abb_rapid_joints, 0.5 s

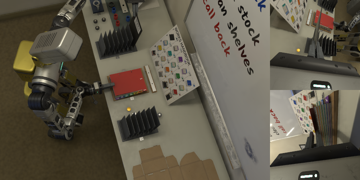R joints 20 20 -89 99 -72 -60 10, 369 59 62, 91 42 -4, -4 -2 -100, 9. L joints 71 75 -65 56 129 -97 -77, 440 475 257, 17 -72 -68, -89 -40 21, 3. Torso joints 397. Base. Camera 501 -643 1916, 1 35 -94, 99 15 6
T_ROB_R: MoveAbsJ [20.2,20.3,-88.9,98.8,-72.2,-60.1,10.5], vmax, fine, tool0;
T_ROB_R: g_MoveTo 8.9;
T_ROB_L: MoveAbsJ [70.8,74.8,-64.7,55.6,129.4,-97.3,-76.6], vmax, fine, tool0;
T_ROB_L: g_MoveTo 2.7;
Set_torso [397.0];
Set_base [0.0,0.0,0.0];

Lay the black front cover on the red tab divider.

T_ROB_R: MoveAbsJ [18.9,24.4,-90.2,101.6,-78.5,-61.6,14.8], vmax, fine, tool0;
T_ROB_R: g_MoveTo 9.4;
T_ROB_L: MoveAbsJ [75.2,71.6,-62.4,59.6,126.8,-96.8,-67.5], vmax, fine, tool0;
T_ROB_L: g_MoveTo 0.1;
Set_base [-0.1,0.0,0.0];
